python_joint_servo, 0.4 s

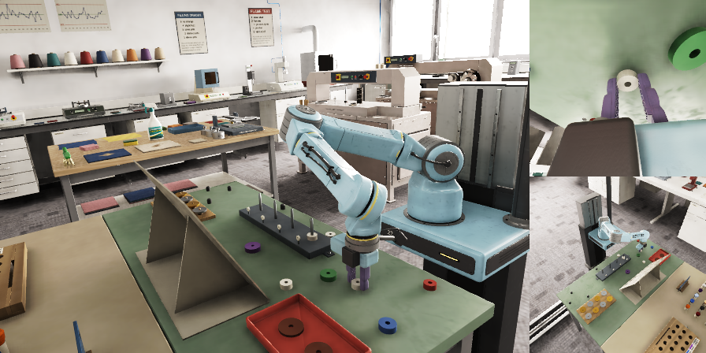R joints -148 -70 -103 119 -102 83 58, 485 124 17, 0 0 -100, 0 -100 0, 26. Torso joints 524. Base. Camera 995 616 481, -49 -82 -29, -85 53 -8
arm.servo_j([-2.578, -1.230, -1.797, 2.071, -1.779, 1.447, 1.015])
arm.gripper.move(0.026)
torso.move(0.524)
base.move(0.000, 0.000, 0.000)

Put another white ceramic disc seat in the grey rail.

arm.servo_j([-2.568, -1.216, -1.784, 2.073, -1.763, 1.454, 1.003])
arm.gripper.move(0.016)
